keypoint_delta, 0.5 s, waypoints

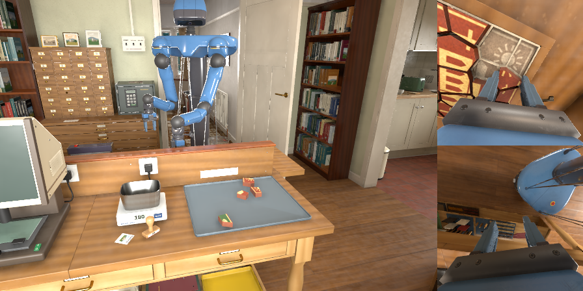R -505 545 1877, 0 100 -1, 83 1 56, 54. L -233 603 1455, 0 100 0, 43 0 -90, 46. Base. Camera 642, 0 34 94, 100 0 0

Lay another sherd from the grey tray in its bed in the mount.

R500500500 L500500500506500486493500513 B500500500
